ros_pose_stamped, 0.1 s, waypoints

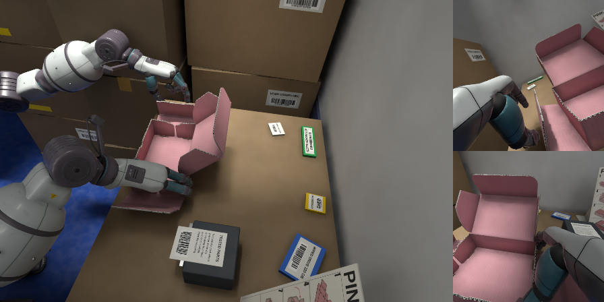R 740 -71 795, 13 47 -87, 93 -37 -6, 119, tips 26 -38 136, 30 141 147, 6 139 148. L 805 233 818, 34 -23 -91, -91 18 -38, 38, tips 21 -18 153, 21 -98 155, 9 -55 93. Base. Camera 808 -544 1415, 16 66 -74, 98 -18 5
right_pose: {position: {x: 0.7398, y: -0.0707, z: 0.7953}, orientation: {x: -0.806, y: -0.536, z: -0.191, w: 0.163}}
right_gripper: {position: 0.1190}
right_thumb: {thumb_x: 0.0259, thumb_y: -0.0384, thumb_z: 0.1364}
right_index: {index_x: 0.0299, index_y: 0.1412, index_z: 0.1466}
right_middle: {middle_x: 0.0056, middle_y: 0.1388, middle_z: 0.1482}
left_pose: {position: {x: 0.8051, y: 0.2330, z: 0.8184}, orientation: {x: -0.607, y: 0.766, z: -0.200, w: 0.063}}
left_gripper: {position: 0.0381}
left_thumb: {thumb_x: 0.0213, thumb_y: -0.0178, thumb_z: 0.1531}
left_index: {index_x: 0.0212, index_y: -0.0981, index_z: 0.1548}
left_middle: {middle_x: 0.0089, middle_y: -0.0546, middle_z: 0.0928}
base: {forward: 0.0000, left: 0.0000, turn_left: 0.000}

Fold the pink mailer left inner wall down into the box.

right_pose: {position: {x: 0.7399, y: -0.0683, z: 0.7855}, orientation: {x: -0.804, y: -0.542, z: -0.197, w: 0.150}}
right_thumb: {thumb_x: 0.0216, thumb_y: -0.0324, thumb_z: 0.1400}
right_index: {index_x: 0.0298, index_y: 0.1387, index_z: 0.1480}
right_middle: {middle_x: 0.0057, middle_y: 0.1402, middle_z: 0.1481}
left_pose: {position: {x: 0.8088, y: 0.2349, z: 0.7830}, orientation: {x: -0.616, y: 0.762, z: -0.192, w: 0.054}}
left_gripper: {position: 0.0386}
left_thumb: {thumb_x: 0.0213, thumb_y: -0.0180, thumb_z: 0.1532}
left_index: {index_x: 0.0213, index_y: -0.0979, index_z: 0.1547}
left_middle: {middle_x: 0.0089, middle_y: -0.0537, middle_z: 0.0914}
base: {forward: -0.0001, left: -0.0001, turn_left: -0.001}
